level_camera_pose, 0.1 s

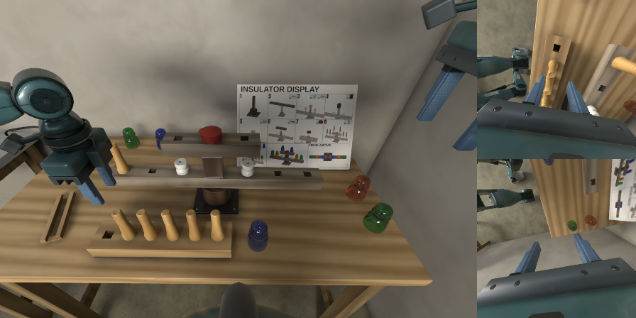R 297 155 258, 0 100 1, 1 -1 100, 66. L -284 331 292, 0 100 0, 1 0 100, 42. Base. Head 0 40. Camera 533, 0 64 77, 100 0 0
R574539314500600501501499600066 L429583323500600500501500600042 B500500500 E500500

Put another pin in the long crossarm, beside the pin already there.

L430590321500600500500500600042 E501501
